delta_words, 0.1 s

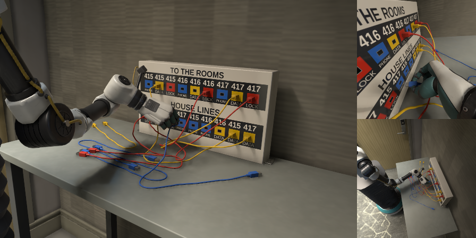R -12 275 974, 41 70 59, 82 0 -57, 2, tips 12 35 124, 19 58 126, 7 45 63, -10 43 56, -22 42 51. Base. Camera 1219, 1 26 97, 100 -3 0

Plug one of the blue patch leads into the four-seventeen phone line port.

R right 7 down 3 away 9 tipaway 0 close 2t505519493i500480491m500500500r500500500l500500500 B500500500
